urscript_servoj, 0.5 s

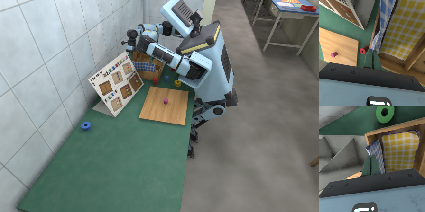R joints 126 4 -98 55 117 -73 40, 611 51 140, -5 38 -92, 11 -92 -39, 2. L joints 139 4 -107 93 109 -97 92, 439 30 140, -5 37 -93, 13 -92 -37, 2. Torso joints 373. Base. Camera -62 1256 912, 23 -69 -68, -94 -35 3
servoj([2.2030, 0.0704, -1.7075, 0.9570, 2.0435, -1.2723, 0.7046]) # right
rq_move(250) # right
servoj([2.4203, 0.0713, -1.8592, 1.6295, 1.9059, -1.6861, 1.6047]) # left
rq_move(250) # left
set_torso([0.373])
set_base([0.000, 0.000, 0.0000])

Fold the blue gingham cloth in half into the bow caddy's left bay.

servoj([2.1822, 0.0898, -1.7036, 0.9771, 2.0252, -1.2605, 0.7035]) # right
rq_move(255) # right
servoj([2.3985, 0.0492, -1.8669, 1.6092, 1.8912, -1.6767, 1.6078]) # left
rq_move(255) # left
